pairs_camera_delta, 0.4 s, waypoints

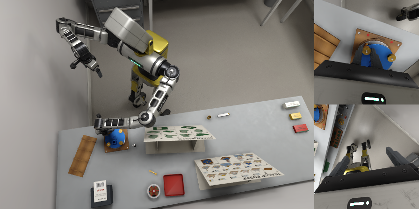R -397 -211 1147, -2 36 93, -80 -56 21, 110. L -339 191 1274, -1 36 93, 98 -20 9, 24. Base. Camera 1329, 2 -36 -93

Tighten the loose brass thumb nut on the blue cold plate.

R: position x=+0 y=+1 z=+0 rotation rx=-0.1 ry=+0.0 rz=+0.0 | L: position x=+1 y=+1 z=-1 rotation rx=-0.5 ry=+17.4 rz=+45.9 grip=-10
